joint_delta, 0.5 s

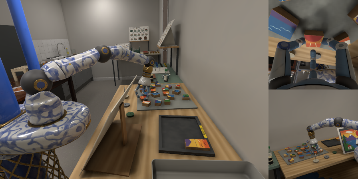R joints -50 71 -26 44 28 84 128, 481 395 38, -24 -10 -97, -11 -99 13, 42, tips 0 -32 147, 26 19 146, -20 11 144. Torso joints 589. Base. Camera 522 -536 448, -9 93 -35, 100 8 -6

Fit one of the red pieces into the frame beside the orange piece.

R508470498507483523463487t500505499i497492498m498501501
